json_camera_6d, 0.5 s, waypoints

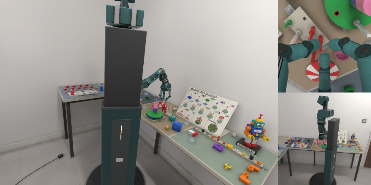R 225 60 1245, -9 94 32, -84 -25 48, 17, tips 0 -17 152, 14 8 152, -15 9 153. Base. Camera 1391, 9 -94 -32
{"arm": {"position": [0.225, 0.060, 1.245], "rotation": [-0.533, 0.226, -0.815, -0.841, -0.245, 0.482], "gripper": 0.017, "thumb": [0.000, -0.017, 0.152], "index": [0.014, 0.008, 0.152], "middle": [-0.015, 0.009, 0.153]}, "base": [0.000, 0.000, 0.000]}

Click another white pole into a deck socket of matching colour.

{"arm": {"position": [0.224, 0.059, 1.251], "rotation": [-0.532, 0.221, -0.818, -0.842, -0.239, 0.483], "gripper": 0.017, "thumb": [0.000, -0.017, 0.152], "index": [0.014, 0.008, 0.152], "middle": [-0.015, 0.009, 0.153]}, "base": [0.054, 0.000, 0.002]}
